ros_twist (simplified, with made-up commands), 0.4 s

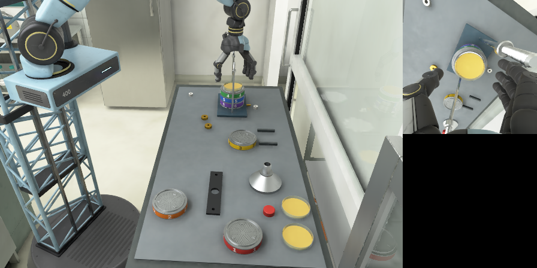R 544 514 163, 0 -1 -100, 69 72 -1, 118, tips 0 -72 176, 30 69 178, 0 70 179, -30 69 178. Base. Camera 1009 -757 787, -36 74 -57, 90 43 -1

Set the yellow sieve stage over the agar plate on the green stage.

twist: {linear: {x: 0.047, y: -0.084, z: 0.211}, angular: {x: -0.01, y: 0.00, z: 0.18}}
gripper: {position: 0.118}
thumb: {thumb_x: 0.000, thumb_y: 0.000, thumb_z: 0.000}
index: {index_x: 0.000, index_y: 0.000, index_z: 0.000}
middle: {middle_x: 0.000, middle_y: 0.000, middle_z: 0.000}
ring: {ring_x: 0.000, ring_y: 0.000, ring_z: 0.000}
cmd_vel: {linear: {x: 0.000, y: 0.000}, angular: {z: 0.000}}
